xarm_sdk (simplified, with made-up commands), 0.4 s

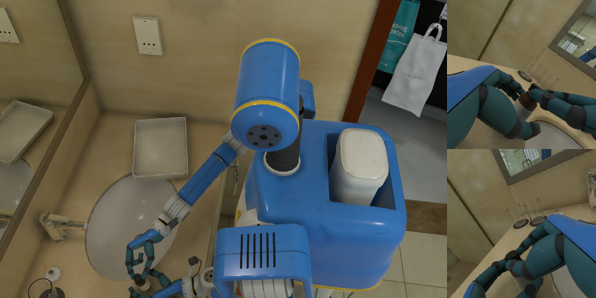R 420 107 88, -9 90 -42, 99 11 1, 7, tips 19 30 124, 15 61 125, 6 45 63. L 417 114 52, 89 -41 -21, -42 -91 -1, 52, tips 15 -13 124, 21 -80 125, 4 -81 125. Base. Camera 106 561 1274, 8 -63 -78, -99 -12 0
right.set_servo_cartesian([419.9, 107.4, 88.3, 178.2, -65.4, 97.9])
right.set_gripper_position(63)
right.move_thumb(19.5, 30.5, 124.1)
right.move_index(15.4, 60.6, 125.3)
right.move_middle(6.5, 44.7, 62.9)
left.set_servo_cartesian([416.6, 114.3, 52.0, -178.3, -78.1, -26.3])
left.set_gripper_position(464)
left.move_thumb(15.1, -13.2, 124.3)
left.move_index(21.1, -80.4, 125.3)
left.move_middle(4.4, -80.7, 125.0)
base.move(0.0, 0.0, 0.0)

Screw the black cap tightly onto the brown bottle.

right.set_servo_cartesian([419.9, 107.3, 88.5, 178.3, -65.5, 97.9])
right.set_gripper_position(0)
right.move_thumb(19.5, 54.5, 115.1)
right.move_index(20.3, 36.6, 115.3)
right.move_middle(6.4, 44.8, 63.0)
left.set_servo_cartesian([416.6, 114.5, 52.0, -178.3, -78.1, -26.3])
left.set_gripper_position(462)
left.move_thumb(15.1, -13.3, 124.4)
left.move_index(20.7, -80.7, 125.4)
left.move_middle(4.4, -80.5, 125.0)
